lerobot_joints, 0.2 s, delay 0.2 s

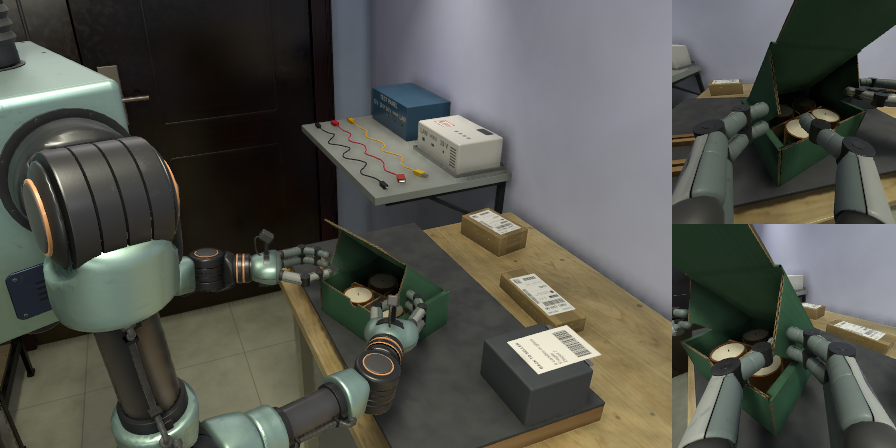R joints -5 -1 86 95 -34 -11, 577 -104 160, 83 55 -7, 55 -83 1, 3, tips 0 -10 145, 12 11 147, -12 10 147. L joints -12 -4 93 92 -32 -9, 541 90 160, 84 -53 -8, -53 -85 0, 34, tips 0 26 146, 12 -25 147, -12 -25 146. Torso joints 920. Base. Camera -39 -684 772, 55 69 -47, 77 -64 -3
{"right_j1.pos": -4.5, "right_j2.pos": -0.8, "right_j3.pos": 85.7, "right_j4.pos": 95.4, "right_j5.pos": -33.6, "right_j6.pos": -10.6, "right_grip.pos": 2, "right_thumb_x.pos": 0.0, "right_thumb_y.pos": -9.8, "right_thumb_z.pos": 145.4, "right_index_x.pos": 11.5, "right_index_y.pos": 10.6, "right_index_z.pos": 147.3, "right_middle_x.pos": -11.5, "right_middle_y.pos": 9.7, "right_middle_z.pos": 146.5, "left_j1.pos": -11.5, "left_j2.pos": -4.0, "left_j3.pos": 92.7, "left_j4.pos": 91.5, "left_j5.pos": -32.4, "left_j6.pos": -9.2, "left_grip.pos": 27, "left_thumb_x.pos": 0.0, "left_thumb_y.pos": 26.0, "left_thumb_z.pos": 145.8, "left_index_x.pos": 11.5, "left_index_y.pos": -24.9, "left_index_z.pos": 146.7, "left_middle_x.pos": -11.5, "left_middle_y.pos": -25.0, "left_middle_z.pos": 146.4, "t1.pos": 920.4, "forward.pos": 0.0, "left.pos": 0.0, "turn_left.pos": 0.0}

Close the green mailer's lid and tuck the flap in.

{"right_j1.pos": -4.2, "right_j2.pos": -0.5, "right_j3.pos": 85.3, "right_j4.pos": 94.9, "right_j5.pos": -34.0, "right_j6.pos": -9.9, "right_grip.pos": 0, "right_thumb_x.pos": 0.0, "right_thumb_y.pos": 1.3, "right_thumb_z.pos": 140.0, "right_index_x.pos": 11.5, "right_index_y.pos": 1.7, "right_index_z.pos": 144.2, "right_middle_x.pos": -11.5, "right_middle_y.pos": -1.1, "right_middle_z.pos": 141.7, "left_j1.pos": -14.4, "left_j2.pos": -2.4, "left_j3.pos": 96.0, "left_j4.pos": 92.6, "left_j5.pos": -32.4, "left_j6.pos": -8.5, "left_grip.pos": 27, "left_thumb_x.pos": 0.0, "left_thumb_y.pos": 25.5, "left_thumb_z.pos": 145.7, "left_index_x.pos": 11.5, "left_index_y.pos": -25.0, "left_index_z.pos": 146.6, "left_middle_x.pos": -11.5, "left_middle_y.pos": -25.1, "left_middle_z.pos": 146.4, "t1.pos": 920.3, "forward.pos": -0.2, "left.pos": 0.0, "turn_left.pos": 0.0}
